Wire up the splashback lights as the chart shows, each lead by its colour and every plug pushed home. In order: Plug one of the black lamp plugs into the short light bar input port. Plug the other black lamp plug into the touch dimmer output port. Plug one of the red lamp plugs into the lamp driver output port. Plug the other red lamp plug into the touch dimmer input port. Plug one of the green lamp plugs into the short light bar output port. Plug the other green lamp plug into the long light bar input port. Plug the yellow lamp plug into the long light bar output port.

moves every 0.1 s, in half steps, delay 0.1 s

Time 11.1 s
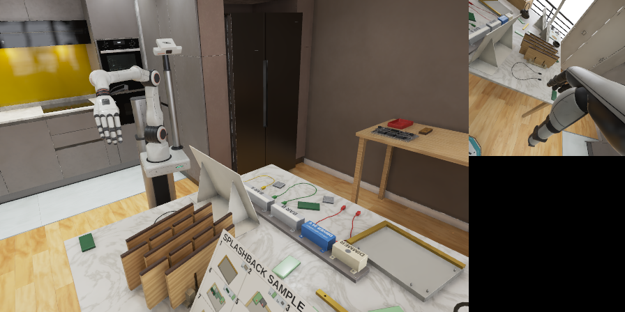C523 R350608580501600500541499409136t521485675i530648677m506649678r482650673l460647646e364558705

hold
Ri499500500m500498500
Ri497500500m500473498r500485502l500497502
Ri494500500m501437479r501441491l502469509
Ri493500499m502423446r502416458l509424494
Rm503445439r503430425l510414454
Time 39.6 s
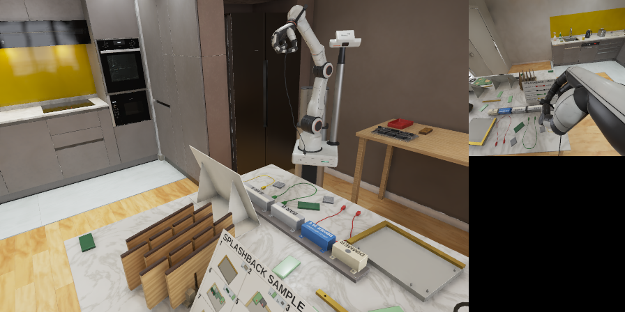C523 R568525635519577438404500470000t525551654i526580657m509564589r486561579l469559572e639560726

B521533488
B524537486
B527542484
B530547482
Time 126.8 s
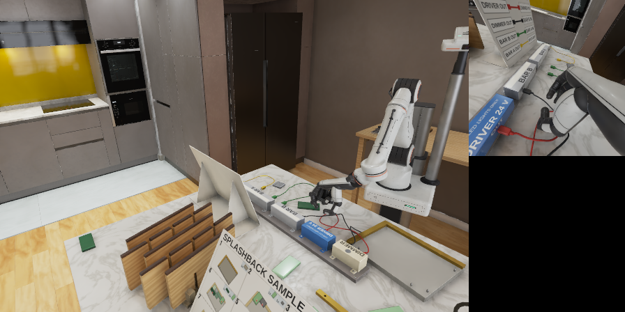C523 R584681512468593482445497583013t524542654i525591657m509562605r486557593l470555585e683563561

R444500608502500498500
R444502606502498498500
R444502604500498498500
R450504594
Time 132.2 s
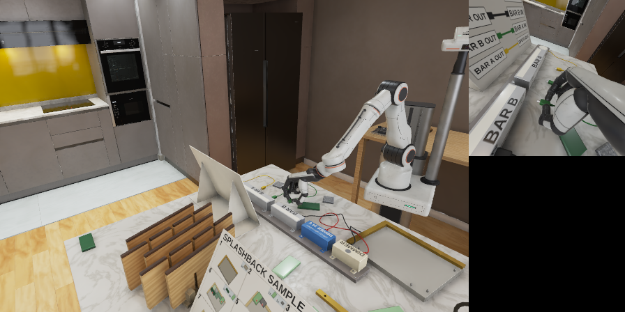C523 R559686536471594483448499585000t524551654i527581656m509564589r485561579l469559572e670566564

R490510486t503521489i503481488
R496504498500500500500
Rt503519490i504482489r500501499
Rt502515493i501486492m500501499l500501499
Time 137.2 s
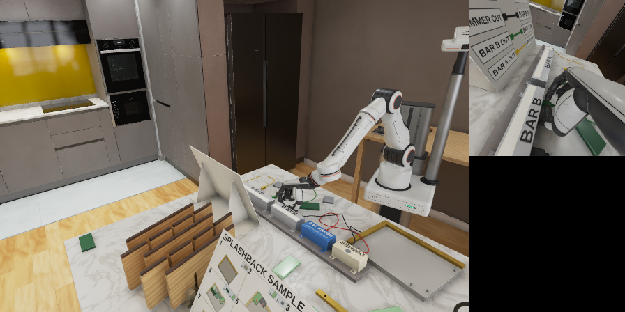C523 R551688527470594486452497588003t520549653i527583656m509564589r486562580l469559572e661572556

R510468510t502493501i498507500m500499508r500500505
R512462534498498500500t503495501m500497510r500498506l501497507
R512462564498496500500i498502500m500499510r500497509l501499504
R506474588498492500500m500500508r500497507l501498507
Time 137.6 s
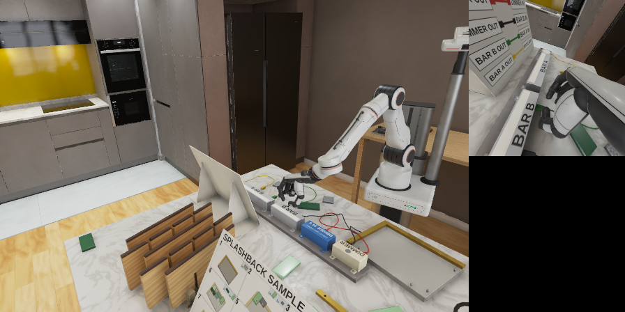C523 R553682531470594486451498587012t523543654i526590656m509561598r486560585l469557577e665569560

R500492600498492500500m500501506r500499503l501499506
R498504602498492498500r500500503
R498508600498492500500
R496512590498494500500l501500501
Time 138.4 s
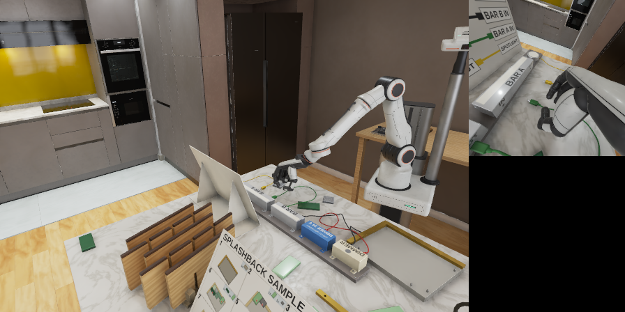C523 R551684565472594479443501582012t524543654i525591656m509562605r486557594l470556584e672563575

hold
hold
R494504498
R484510496
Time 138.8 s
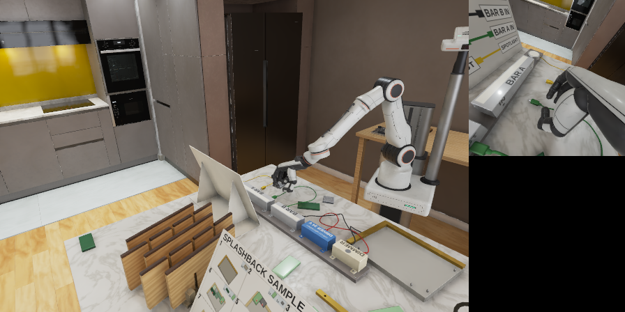C523 R551685564472594480443501582012t524543654i525591656m509562605r486557594l470556584e671564575

R476518494
R470522494500498502500
R472528494
R478528494
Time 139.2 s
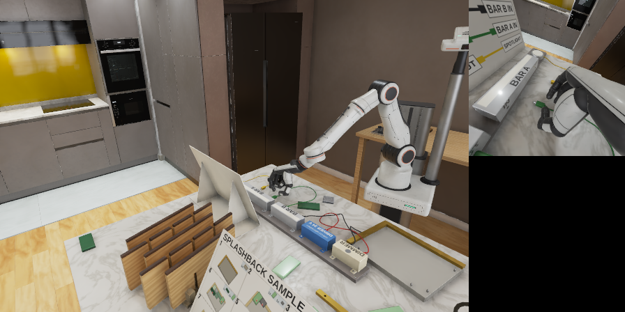C523 R545690563472594480442500582012t524543654i525591656m509562605r486557594l470556584e665566573

R488524496
R496516500
R502512502
R502508500
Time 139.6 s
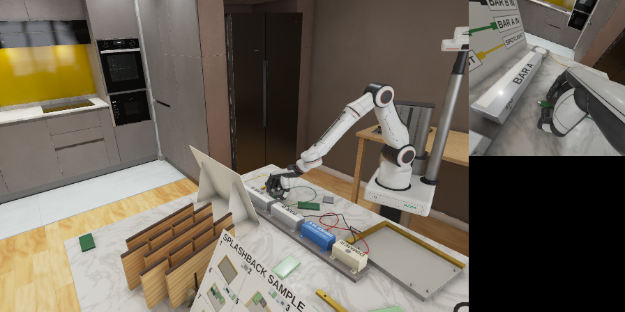C523 R542695563472594480442500582012t524543654i525591656m509562605r486557594l470556584e660569572

R502506500
R502504500
hold
R502502500
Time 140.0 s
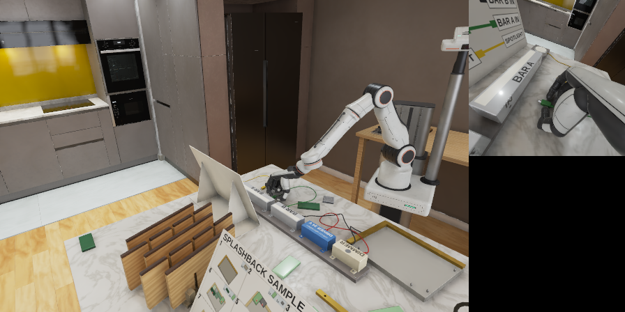C523 R542696563472594480442500582012t524543654i525591656m509562605r486557594l470556584e659570572

Rt501499500
hold
Rt500502501i500498501
Rt499504501i500496501
hold
Rt500504500i501495500
Ri501495500
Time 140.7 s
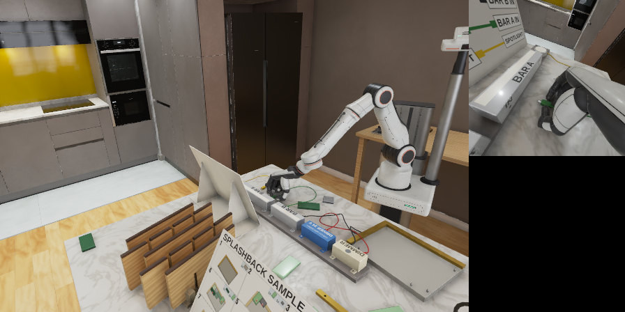C523 R542696563472594480442500582007t524546655i525587657m509562605r486557594l470556584e659570572

Ri501495500
Rt500502500i500495500
Rt500503500i500495500
Rt500499500i499500500
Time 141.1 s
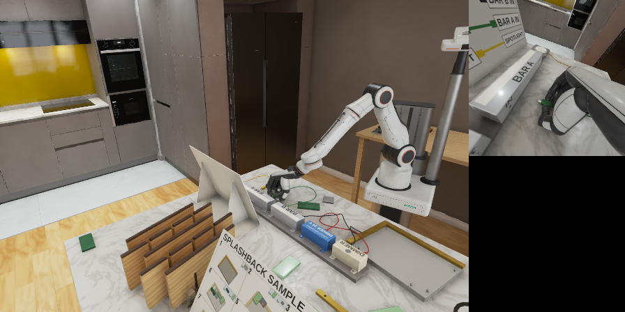C523 R542696562472594480442500582002t525548654i526582657m509562605r486557594l470556584e659570572

Rt500506497i501493496m500500498r500500498l500500499
Rt501515493i503486492m500500495r500500496l500500496
Rt502521490i504480488r500500496l501500496
Rt502517492i503485491m500500495r500500496l501501496
R502498502t502517493i503484491m500500496r500500496l501501496
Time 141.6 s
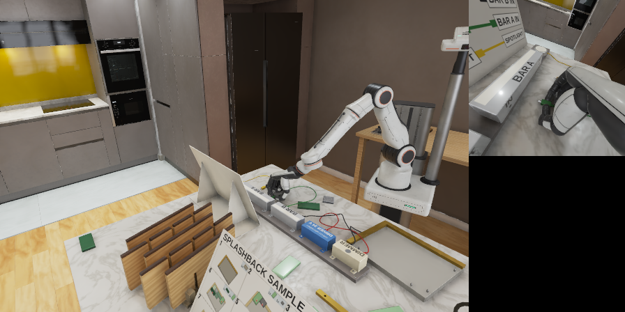C523 R542696562472594480442500582000t525550653i527580656m509562601r486557590l470556581e659570572

R502496502t502519492i503481490m500500496r500500496
R500490500t502518492i502482490m500500496r500501496l500501497
R500482500t501513494i499486492m500500496r500501496l500501497
R502470500t502509496i500489494m500500496r499501496l500501497
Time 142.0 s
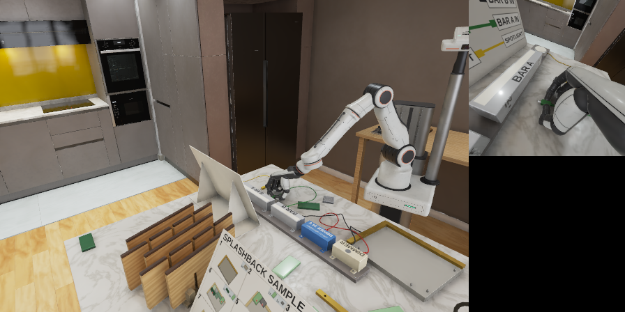C523 R542696563472594480442500582000t524551654i528580657m509562596r486557586l470557577e659570572

R504462496t502508497i500490495m500500496r499501496l500501497
R514456474502504500500m500501496
R524462450502510500500t502509496r500502498l500501498
R518482438500510500500t502510495i502489494m500502498l500501499
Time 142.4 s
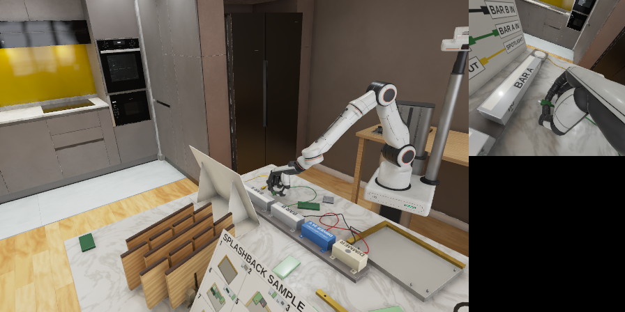C523 R543690562472594480443500582000t524550654i526580657m509562591r486558581l469558573e663568572

R506508442500508498500t502513494i502487493r500502499
R494518460t503515493i503485491m500501500r499502499
R488514480t503517492i504483490
Rt503519491i504481489
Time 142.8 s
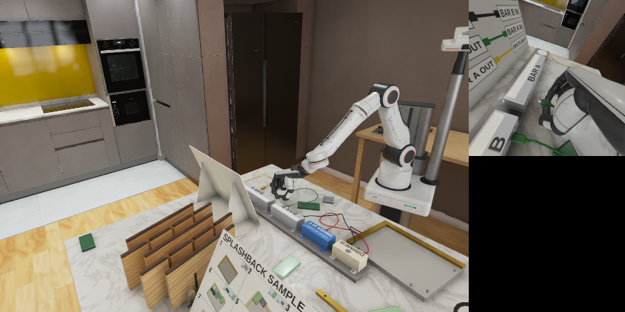C523 R545688549471594483449499586001t524550654i526580657m509564588r486560580l469559572e662569567

Rt502515493i499485491m500500499r500501499
Rt502511495i494490494m500500498r500501498l500501499
Rt503509496i500491495m500500499r500501499
hold
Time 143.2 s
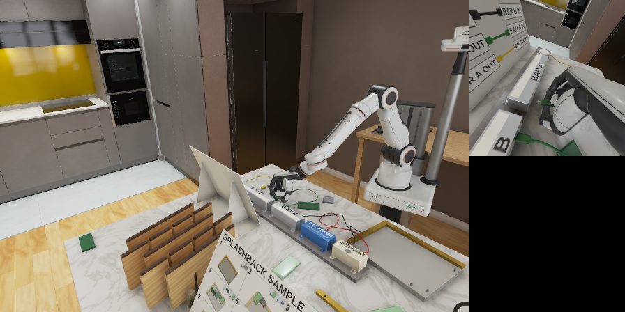C523 R544689548471594483448500586000t524550654i528580657m509564588r486561579l468560572e661570566

Rm500500501l501499501
hold
hold
R496500496502498502500
R490500492504496502500
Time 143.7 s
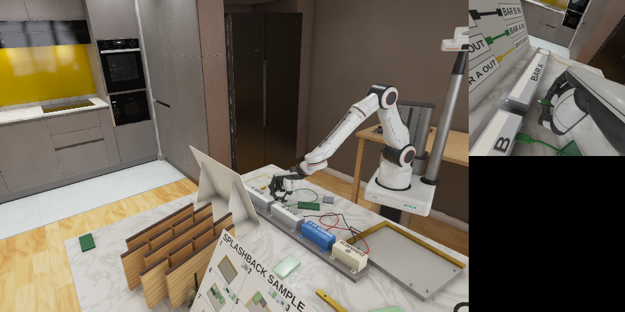C523 R544689548471594483448500585001t525550654i527580657m509564588r486562579l469560572e661570566

R488500492504496502500
R490498492504496504500
R494498494
R496498496
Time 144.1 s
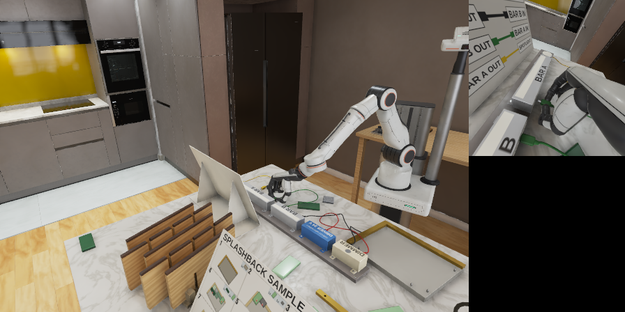C523 R541689547470594485446496584001t525550654i527580657m509564588r486562579l469560572e659571565

R496498496
R496498496
R496498496
R496498498t502510495i501490494m500500501
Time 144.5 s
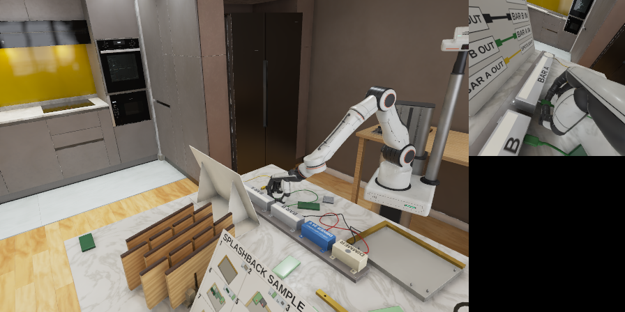C523 R540689546470594485445496584001t525550654i527580657m509564588r486562579l469560572e658572564

R496498496500502500500t503513495i502488493
R496498496500504500500t503515494i502486492
R494498496500504500500t504518492i503484490
R494498494500504500500t505520491i504482489
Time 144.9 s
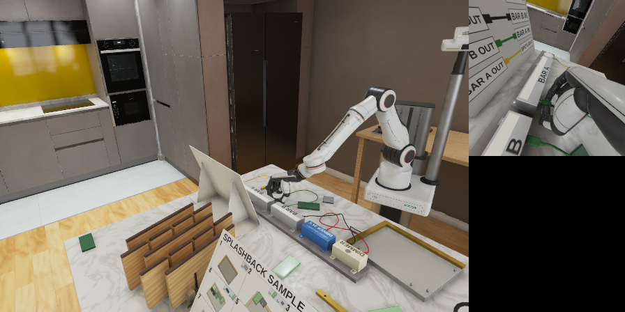C523 R539689545469594485447496585001t524550654i526580656m509564589r486562579l469560572e658572564

R494498494500504500500t505522489i504480487
R494498494
R494498494502502500500
R494498494502504500500t506521490
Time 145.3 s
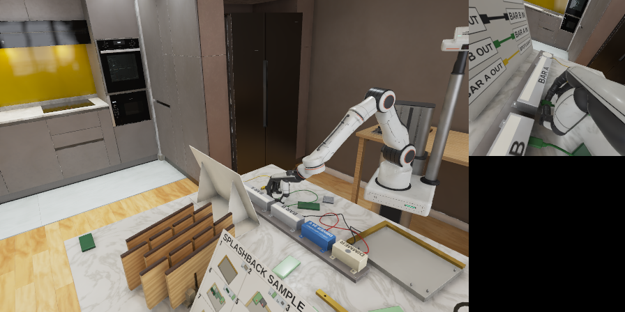C523 R539689545469594486449496586000t523550654i527580657m509564589r486562579l469560572e657573563

R492498494500502500500
R492498494
R492496494
R490496492
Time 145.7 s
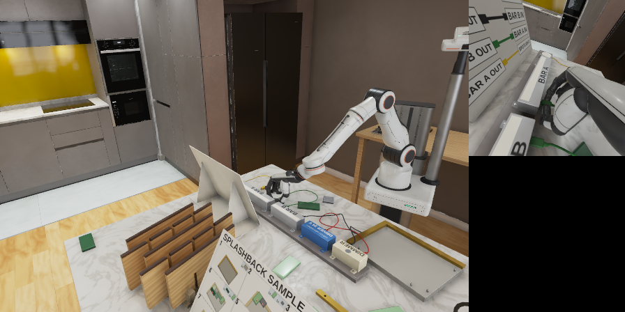C523 R539689545469594487451496587000t523551653i528580656m509564589r486562579l469560572e656573562

hold
R490498492
R492498494t504521490
R492498494
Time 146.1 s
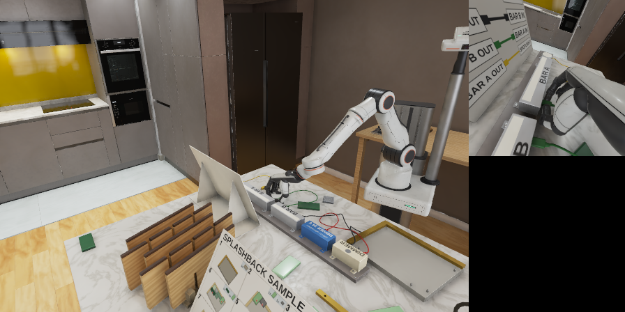C523 R538689544469594487451496587000t523551653i528580656m509564589r486562579l469560572e656574562

R490498494
R490498494
R490500492
hold
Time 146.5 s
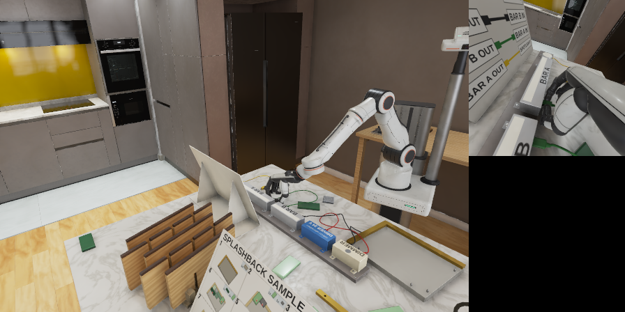C523 R538689544469594487451496587000t522551653i528580656m509564589r486562579l469560572e656574562

hold
R490500494
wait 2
R496498498500500500500t503511495i501489494
R500498500t501500500i500499500
R500500502500500500500t500499500i500501500
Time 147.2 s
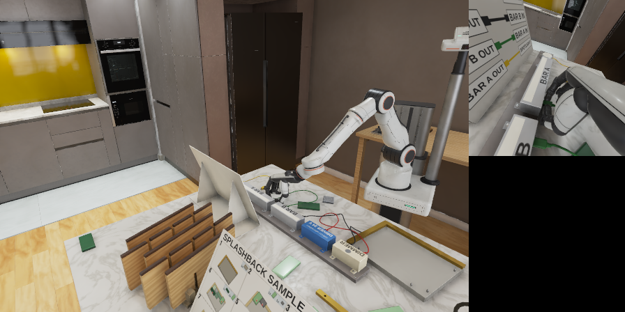C523 R538689544468594486451496587000t521551653i528580657m509564589r486562579l469560572e656574562

R500498502t500498500i500502500
R502494502t500498500i500502500
R504488502t500497500i500503500
R510476504t502492501i499509500m500498506r500498505l501498505
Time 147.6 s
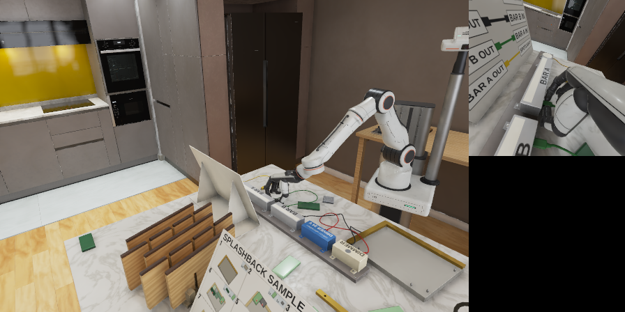C523 R538688544468594486451496587004t521548653i528582657m509564589r486562579l469560572e656574562

R514464512t503493501i498508500m500497510
R514458546498494500500t502496501i497506500m500497511r500497509l501497508
R512464582498490500500t502500501m499500509r500500506l500499505
R508478610498486498500t501501500m499501506r500501505l500500504
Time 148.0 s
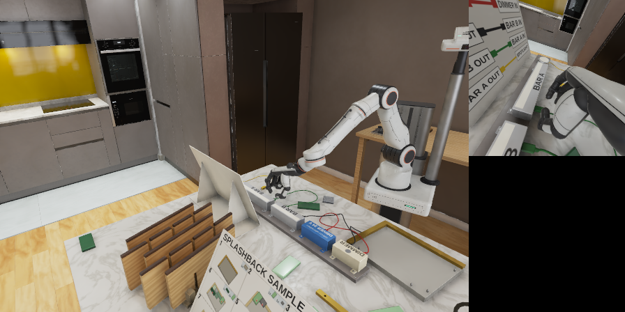C523 R540681550468594485449496586014t523541654i525591657m509561600r486559587l469556579e661570566

R504494618498484498500t501501500r500500503l501500502
R502504622496484498500m500500502r500500503l501500502
R500506622498484498500r500499502l501500502
R498508610498486498500r500499502l500500502
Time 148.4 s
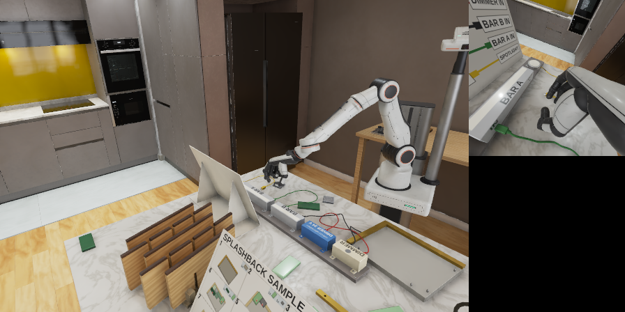C523 R540681575472594479438499579013t524542655i525591657m509562605r486559591l469556582e667565577

R498512592500490500500
R496516552r500499501l501499501
R496520516r500499501l501499501
R496512498r500499501
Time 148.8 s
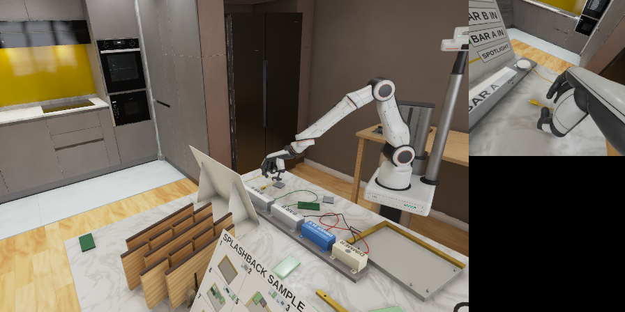C523 R539684591474594477433500574013t524542655i525591657m509561605r486558593l470556584e666565584

R498502498500500500500
R502498500500500500500
hold
hold
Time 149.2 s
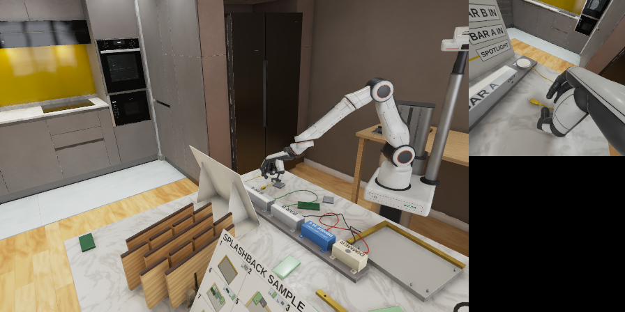C523 R539685591474594477433500575013t524542655i525591657m509561605r486557594l470555585e665566584

hold
R494502498
R484510494
R474518492500498500500
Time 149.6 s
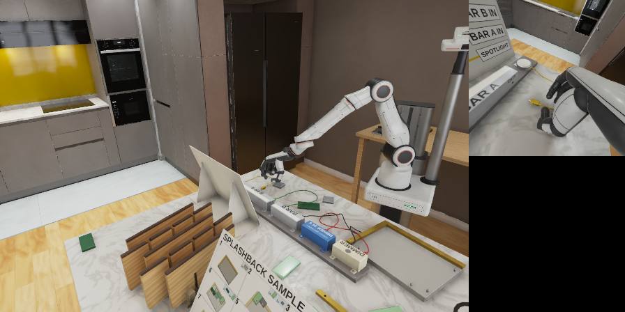C523 R538686591474594477433500575013t524542655i525591657m509561605r486557594l470555585e664566584

R470520492
R472524492500498500500
R478528492
R488524496
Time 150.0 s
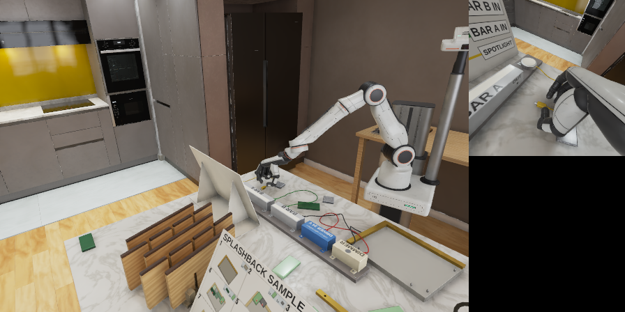C523 R532691589475594476432501574013t524542655i525591657m509561605r486557594l470555585e657570583

R498516498
R502510500
R502508500
R502506500
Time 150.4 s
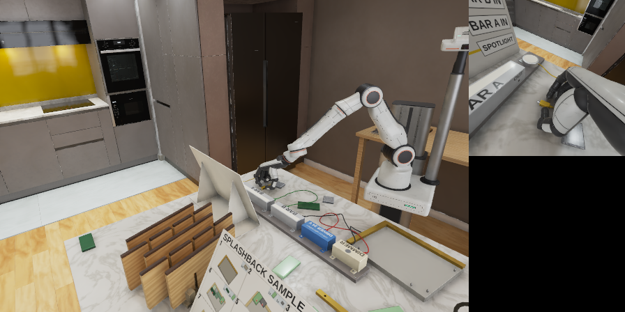C523 R531695588475594476432500574013t524542655i525591657m509561605r486557594l470555585e654572583

R502504500
hold
hold
Rt500502500i500497500
R500500500t500505500i500495500
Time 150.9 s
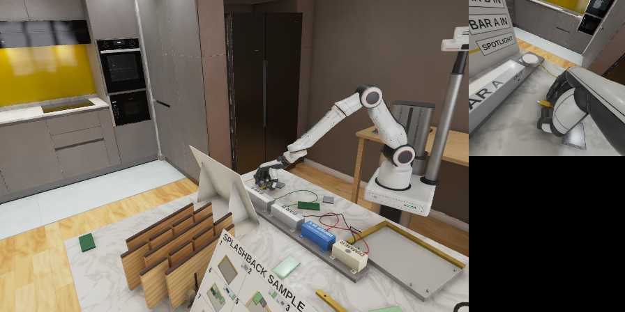C523 R530696589475594477432500574013t524542654i525591657m509561605r486557594l470555585e653572583

hold
Ri501495500
Rt500502500i501495500
hold
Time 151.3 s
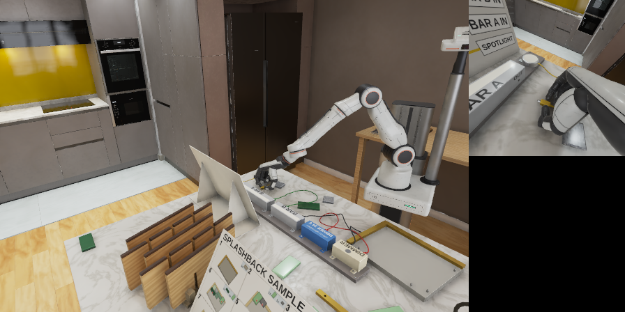C523 R530696589475594477432500574006t525547654i526586657m509561605r486557594l470555585e653573583

R502498500t500503500i500495500
Ri500495500
Rt499503500i500495500
Rt500503499i501496498l500500499
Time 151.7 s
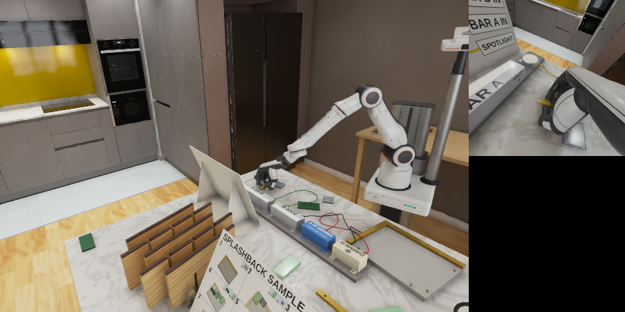C523 R530696589475594477432500574001t525549655i526581657m509561605r486557594l470555585e653572583

Rt501511494i502489493m500500496r500500496l500501497
Rt503519490i504482488m500500495l501501496
Rr500500496l501501496
R502496500t502515493i503485492m500500495r500500496l501501496
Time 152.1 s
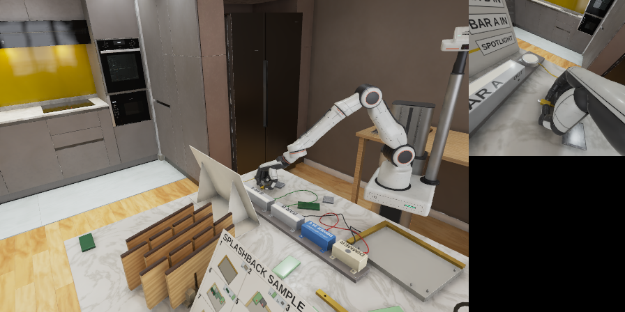C523 R530696589475594477432500574000t525550654i526580656m509562602r486557591l470556582e653573583

R502492500t501511496i502489495r500500496
R502488500t501509496i502490495m500500496r500501496l501501497
R502484500m500500496r500501496l500501497
R502476500
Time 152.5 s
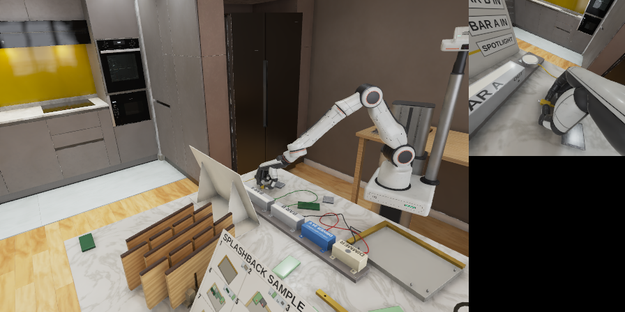C523 R530695589475594477432500574000t525550654i526580657m509562596r486558585l470557577e653572583

R498466498502502500500m500500496r499501496l500501497
R482458492502514500500m500501496l500501497
R466460482500526500500t501511495i502489494r499501497
R458484474500526500500t502513494i503487493m500502498r500502498
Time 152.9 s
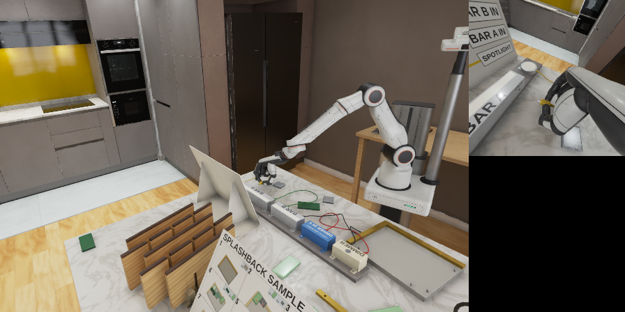C523 R527687588473594479438500578000t525550654i526580656m509562591r486559581l469559573e655571582

R456508472500520500500t502515493i503485492
R468518480502512500500t502517492i503483490m500501499r500502499
R482512488t503519491i503481489
Rt503522489i503479487
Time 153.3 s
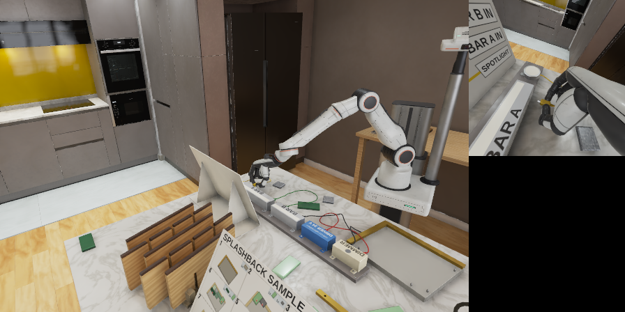C523 R519689583471594483448500586000t524550654i526580657m509564589r486560580l469559573e648576578

R500498498t503518492i504482490m500500499l500501499
Rt502513494i503486492m500501498r499502498l500501498
Rt502509496i502490494
Rr500501499
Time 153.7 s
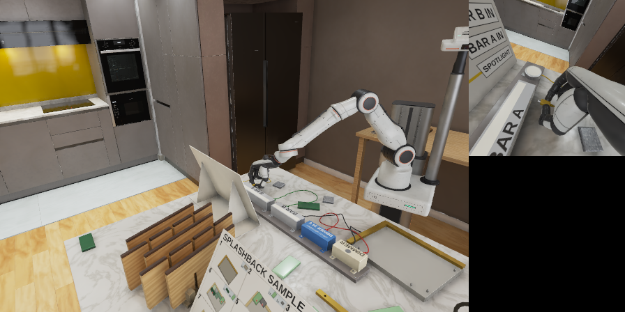C523 R519689583471594483448500586001t524550654i526580657m509565588r485562578l468560571e647577577

Rm500500501l501500501
Ri501490495m500499501r500500501
hold
hold
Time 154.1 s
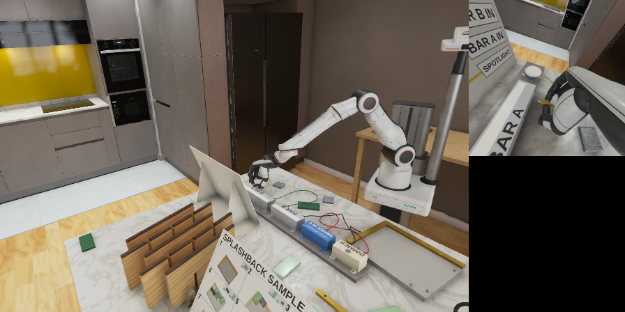C523 R519689583471594483448499586001t525550654i526580657m509565588r486562578l469560571e647577577

hold
R504496500
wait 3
R498498496500498500500
R492498492502496500500
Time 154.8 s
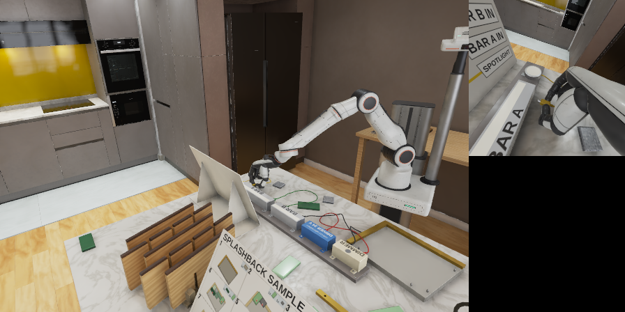C523 R519689583471594483448499586001t525550654i526580657m509564588r486562579l469560572e647577577

R490498492504494502500
R492498492504494502500
R494498494
R496498494502500502500
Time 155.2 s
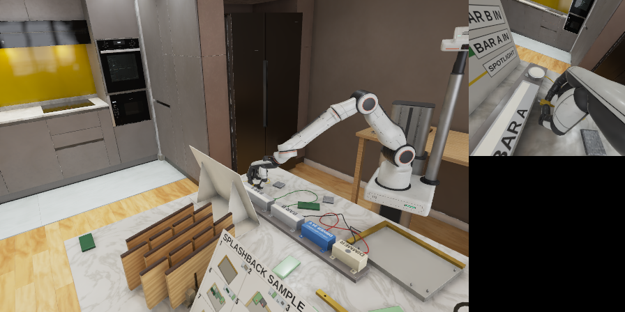C523 R517689581471594484445497584001t525550654i526580657m509564588r486562579l469560572e646578577

R496498496
R496498496
R498498498
R498498496
